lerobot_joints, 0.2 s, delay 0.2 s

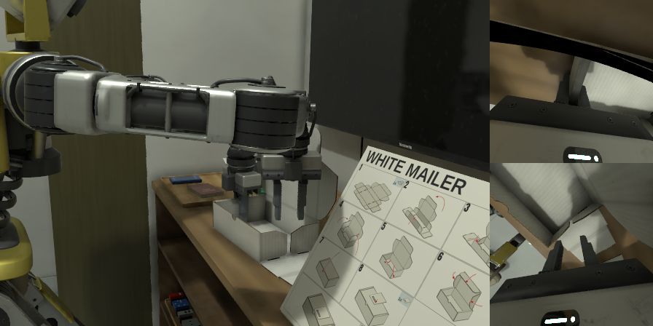R joints 86 47 -90 98 86 -87 -11, 463 -213 102, 0 0 -100, 89 -46 0, 33. L joints 82 11 -102 73 86 -75 62, 486 20 16, 0 0 -100, -3 -100 0, 9. Torso joints 351. Base. Camera -70 -965 414, 48 85 -22, 87 -50 1
{"right_j1.pos": 85.5, "right_j2.pos": 46.8, "right_j3.pos": -90.2, "right_j4.pos": 98.2, "right_j5.pos": 86.4, "right_j6.pos": -86.8, "right_j7.pos": -11.0, "right_grip.pos": 30, "left_j1.pos": 81.9, "left_j2.pos": 11.0, "left_j3.pos": -101.5, "left_j4.pos": 73.0, "left_j5.pos": 85.9, "left_j6.pos": -75.0, "left_j7.pos": 61.5, "left_grip.pos": 8, "t1.pos": 351.2, "forward.pos": 0.0, "left.pos": 0.0, "turn_left.pos": 0.0}

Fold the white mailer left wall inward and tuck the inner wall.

{"right_j1.pos": 85.7, "right_j2.pos": 46.9, "right_j3.pos": -90.4, "right_j4.pos": 97.7, "right_j5.pos": 86.8, "right_j6.pos": -86.8, "right_j7.pos": 18.5, "right_grip.pos": 12, "left_j1.pos": 83.1, "left_j2.pos": 19.1, "left_j3.pos": -102.9, "left_j4.pos": 78.5, "left_j5.pos": 86.5, "left_j6.pos": -73.8, "left_j7.pos": 58.9, "left_grip.pos": 6, "t1.pos": 350.3, "forward.pos": 0.0, "left.pos": 0.0, "turn_left.pos": 0.0}
